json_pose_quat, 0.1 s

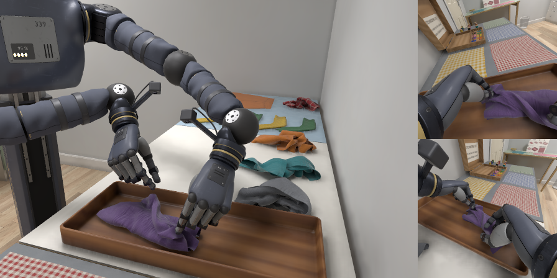R 540 96 84, 46 32 -83, 61 -79 3, 6, tips 15 31 124, 16 61 125, 6 44 74, -10 40 66, -22 39 59. L 676 71 55, -27 -33 -91, -67 74 -7, 0, tips 15 -40 126, 17 -52 126, 6 -45 63, -10 -43 56, -22 -42 51. Base. Camera 1056 -220 401, -69 64 -34, 67 74 4
{"right": {"position": [0.540, 0.096, 0.084], "rotation": [0.079, -0.904, -0.311, -0.283], "gripper": 0.006, "thumb": [0.015, 0.031, 0.124], "index": [0.016, 0.061, 0.125], "middle": [0.006, 0.044, 0.074], "ring": [-0.010, 0.040, 0.066], "little": [-0.022, 0.039, 0.059]}, "left": {"position": [0.676, 0.071, 0.055], "rotation": [0.188, 0.344, -0.914, 0.108], "gripper": 0.000, "thumb": [0.015, -0.040, 0.126], "index": [0.017, -0.052, 0.126], "middle": [0.006, -0.045, 0.063], "ring": [-0.010, -0.043, 0.056], "little": [-0.022, -0.042, 0.051]}, "base": [0.000, 0.000, 0.000]}

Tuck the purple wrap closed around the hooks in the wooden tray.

{"right": {"position": [0.549, 0.087, 0.094], "rotation": [0.073, -0.908, -0.290, -0.293], "gripper": 0.008, "index": [0.015, 0.063, 0.126], "middle": [0.006, 0.044, 0.073], "ring": [-0.010, 0.041, 0.065], "little": [-0.021, 0.039, 0.060]}, "left": {"thumb": [0.017, -0.064, 0.117], "index": [0.021, -0.031, 0.117], "ring": [-0.011, -0.043, 0.055]}}
